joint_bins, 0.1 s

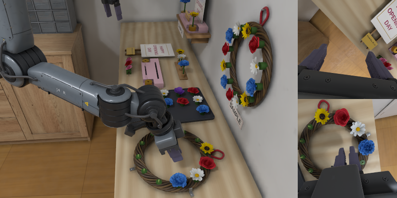R joints -10 -5 50 100 -37 -65 8, 329 -506 91, 35 -13 -93, -35 -94 0, 13. L joints 35 64 -54 94 -67 -20 -58, 445 404 176, 14 -7 -99, 27 -96 11, 94. Torso joints 616. Base. Camera 74 -872 644, 33 71 -62, 91 -41 0

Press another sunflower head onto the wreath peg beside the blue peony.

120 126 110 135 145 128 128 144 128 128 128 128 128 128 128 255 128 128 128 128
